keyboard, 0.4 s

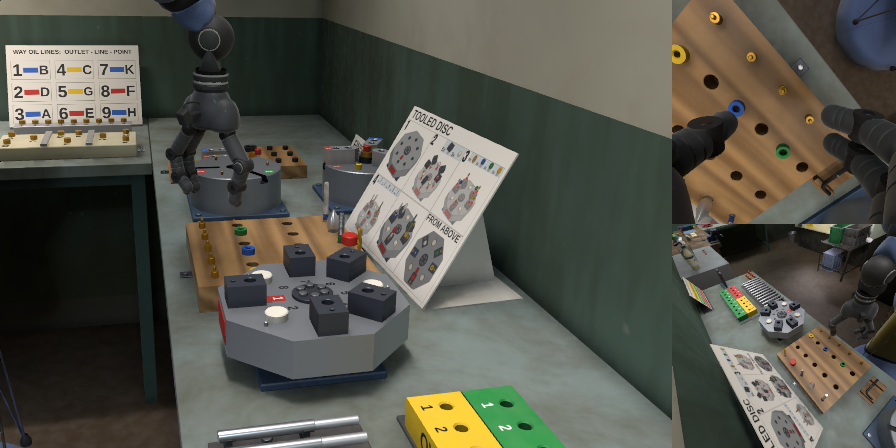R -212 395 1300, -3 100 1, -85 -3 52, 77, tips 0 -54 177, 15 41 171, -15 49 178. Camera 1356, 1 33 94, 100 -3 0

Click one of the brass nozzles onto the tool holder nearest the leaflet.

> a13 f10 w43 q6 x15 thumb 0 6 -3 index 0 -6 -9 middle 0 -7 -9
